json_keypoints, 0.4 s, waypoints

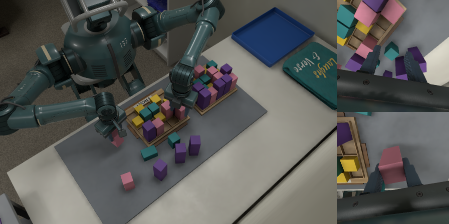R 377 -132 125, 0 0 -100, 32 -95 1, 38. L 445 117 179, 0 -1 -100, 84 53 -1, 48. Base. Camera 900 -227 1075, -45 29 -85, 53 85 1
{"right": {"points": [377.1, -131.1, 245.2, 368.3, -104.5, 125.0, 386.6, -159.0, 125.3]}, "left": {"points": [445.9, 118.0, 299.4, 473.9, 134.8, 179.1, 416.9, 98.8, 179.6]}, "base": [0.0, 0.0, 0.000]}

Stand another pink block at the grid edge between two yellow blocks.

{"right": {"points": [346.5, -69.9, 304.2, 344.6, -60.8, 184.2, 349.3, -80.3, 184.3]}, "left": {"points": [493.4, 119.1, 285.8, 518.3, 141.0, 165.6, 469.5, 94.4, 165.9]}, "base": [-0.2, 0.0, 0.000]}
